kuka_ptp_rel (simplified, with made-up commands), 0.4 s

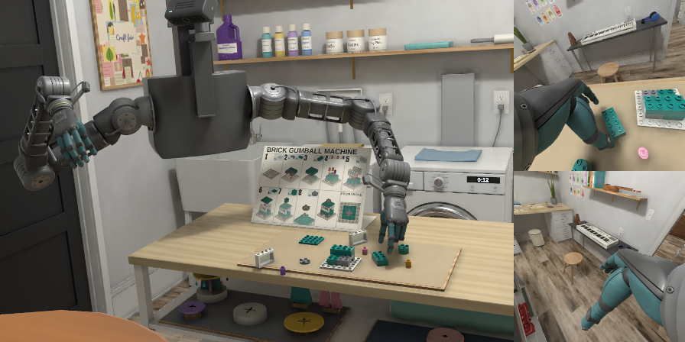R joints -12 60 52 135 83 -94 48, 380 -383 393, 11 41 -91, 97 -26 0, 96, tips 15 -12 123, 21 106 124, 4 106 125, -13 107 122. L joints 57 74 -81 91 97 -30 -4, 542 393 62, -6 -22 -97, -96 26 0, 51, tips 15 -1 124, 15 -92 125, 7 -43 74, -10 -40 66. Torso joints 438. Base. Camera 1935 -416 645, -93 29 -21, 31 95 -7

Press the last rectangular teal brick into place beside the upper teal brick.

L: PTP_REL {A1 -1.50, A2 -1.31, A3 -1.03, A4 -0.14, A5 -2.95, A6 2.74, A7 2.91}
L: GRIP(51.1)
